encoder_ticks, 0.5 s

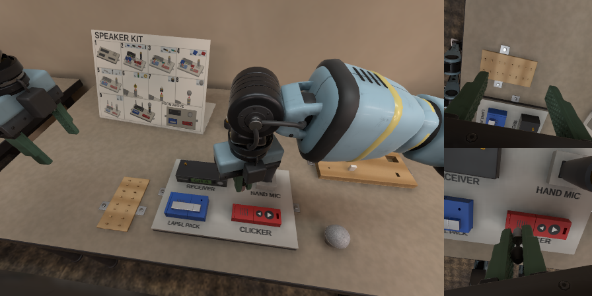R joints 118 15 -84 107 -91 96 70, 422 -7 125, 0 -1 -100, 38 -93 1, 11. L joints 133 73 -85 120 102 -103 -42, 415 360 212, 0 0 -100, 100 0 0, 69. Torso joints 362. Base. Camera 207 10 481, 66 9 -75, 13 -99 0
3390,2223,1092,3269,1016,3143,2840,11,3561,2878,1085,3408,3209,872,1575,69,362,0,0,2048

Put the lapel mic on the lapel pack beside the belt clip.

3362,2045,1055,3115,968,3113,2938,0,3561,2878,1085,3409,3209,872,1575,69,362,0,0,2048
